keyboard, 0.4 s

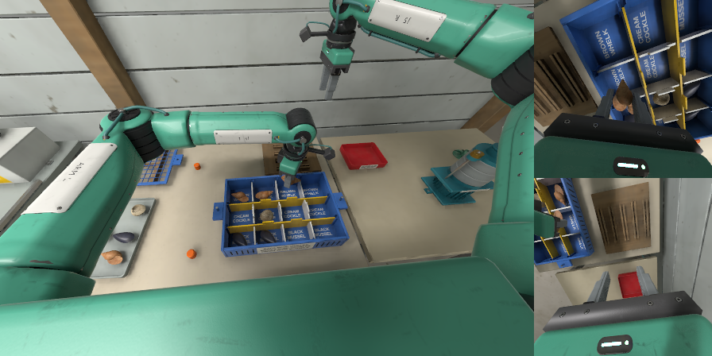R 188 278 569, 0 100 1, -10 -1 100, 50. L 76 474 362, -1 100 0, -41 0 -91, 35. Base. Camera 580, 0 79 61, 100 0 0

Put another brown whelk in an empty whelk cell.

L> d2 f53 x6
